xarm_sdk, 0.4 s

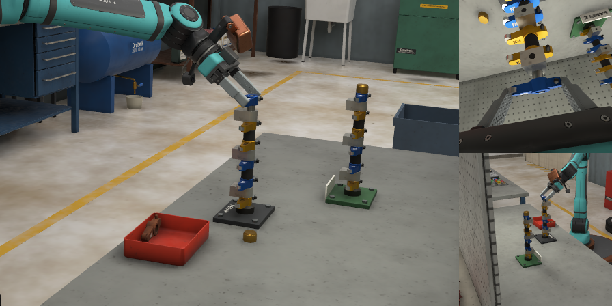R 407 525 286, 74 22 -64, -29 96 0, 82. Camera 1331 -882 615, -55 79 -26, 81 58 5
arm.set_servo_cartesian([407.3, 524.7, 285.6, -179.7, 50.1, -162.9])
arm.set_gripper_position(636)

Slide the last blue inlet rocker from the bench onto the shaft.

arm.set_servo_cartesian([406.8, 524.6, 272.1, -179.6, 50.1, -162.9])
arm.set_gripper_position(559)
